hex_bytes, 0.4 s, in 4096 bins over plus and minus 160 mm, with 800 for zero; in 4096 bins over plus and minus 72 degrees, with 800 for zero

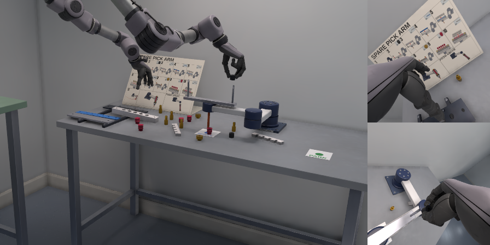R 212 291 1719, 0 100 0, 100 0 5, 13, tips 15 33 124, 22 60 125, 5 62 125, -12 43 56, -28 40 51. L -186 422 2088, 0 100 0, -45 0 -89, 96, tips 15 12 123, 26 -105 124, 5 -106 125, -16 -106 122, -40 -102 103. Base. Camera 564, 1 28 96, 100 -3 0

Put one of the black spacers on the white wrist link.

84D84E865800800800FFF7F97ED80680080F80080080580D800800800800800800800800800800800800000800800800800800800800800800800800800800800800800800800
